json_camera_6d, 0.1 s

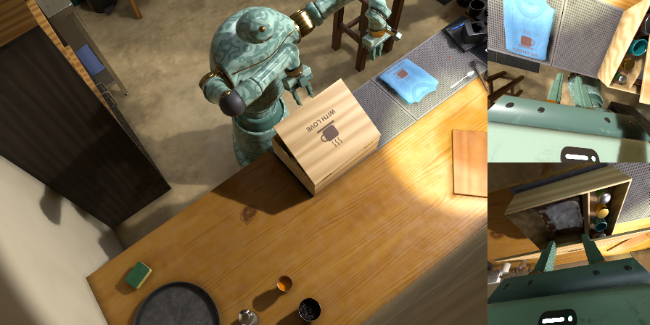R 243 -259 1631, 38 68 62, 80 -58 14, 50. L 539 -439 1664, 22 51 83, -78 60 -16, 22. Base. Camera 1650, -15 -43 -89
{"right": {"position": [0.243, -0.259, 1.631], "rotation": [-0.458, -0.446, 0.769, 0.802, -0.581, 0.141], "gripper": 0.050}, "left": {"position": [0.539, -0.439, 1.664], "rotation": [0.581, 0.612, -0.536, -0.783, 0.601, -0.161], "gripper": 0.022}, "base": [0.000, 0.000, 0.000]}

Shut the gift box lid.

{"right": {"position": [0.240, -0.252, 1.655], "rotation": [-0.463, -0.467, 0.753, 0.808, -0.573, 0.141], "gripper": 0.044}, "left": {"position": [0.538, -0.438, 1.664], "rotation": [0.581, 0.613, -0.536, -0.782, 0.602, -0.160], "gripper": 0.022}, "base": [0.000, 0.000, 0.000]}
